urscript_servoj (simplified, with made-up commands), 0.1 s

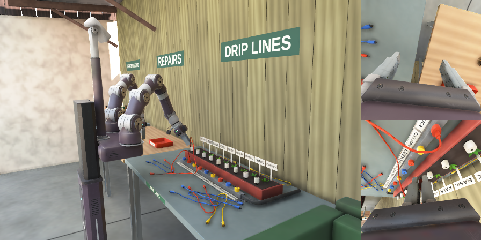R joints -32 34 14 103 -60 38 130, 478 -63 186, 37 -40 -84, 72 69 0, 11. L joints 43 24 25 105 0 26 -43, 325 436 153, 0 0 -100, 0 100 0, 94. Torso joints 780. Base. Camera -338 -1567 636, 45 88 -17, 89 -46 -4
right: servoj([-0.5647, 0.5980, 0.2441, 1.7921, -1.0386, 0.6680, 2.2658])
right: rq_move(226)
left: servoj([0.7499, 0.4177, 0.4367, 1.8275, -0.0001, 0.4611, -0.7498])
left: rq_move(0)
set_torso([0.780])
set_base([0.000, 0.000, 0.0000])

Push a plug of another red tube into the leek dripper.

right: servoj([-0.5593, 0.5823, 0.2518, 1.8085, -1.0537, 0.6576, 2.2798])
right: rq_move(255)
left: servoj([0.7467, 0.3997, 0.4408, 1.8464, -0.0023, 0.4520, -0.7447])
set_base([0.017, 0.029, 0.0001])
